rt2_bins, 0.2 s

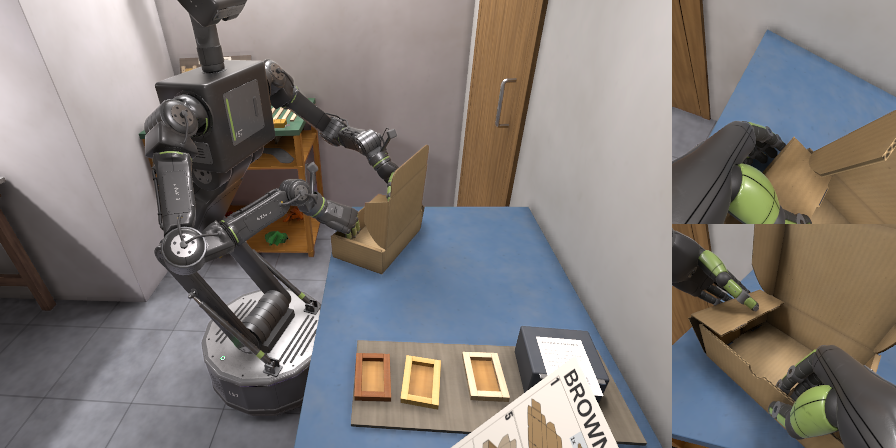R 411 -47 47, -6 43 -90, 99 17 1, 0, tips 18 40 124, 22 53 125, 3 48 124, -12 47 122, -27 49 109. L 535 92 76, 31 -77 -55, -70 -58 41, 78, tips 15 -1 124, 21 -95 125, 4 -94 125, -12 -93 121, -28 -95 107. Base. Camera 801 -939 694, -36 76 -54, 92 39 -6

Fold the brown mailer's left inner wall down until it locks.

0 128 128 128 128 128 128 255 128 128 128 128 128 128 128 128 128 128 128 128 128 128 128 126 120 125 140 118 132 93 128 122 128 128 131 128 128 130 128 128 129 128 128 129 128 128 128 128
